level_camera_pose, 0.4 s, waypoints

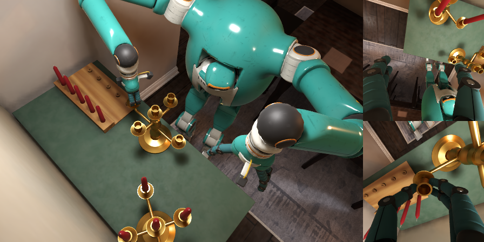R -115 815 532, 0 100 1, 37 1 -93, 23, tips 0 -20 146, 12 19 148, -12 20 147. L 195 572 182, 0 100 0, -85 0 52, 126, tips 0 75 145, 12 -74 147, -12 -74 147. Base. Camera 1014, 9 88 47, 100 -10 0
R471704383500600501537501407023t500500500i500500500m500500500 L549643295500600500415500552126t500500500i500500500m500500500 B500500500

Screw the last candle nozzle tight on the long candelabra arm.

R472704383500600500463500407006t500515494i500489496m500488495
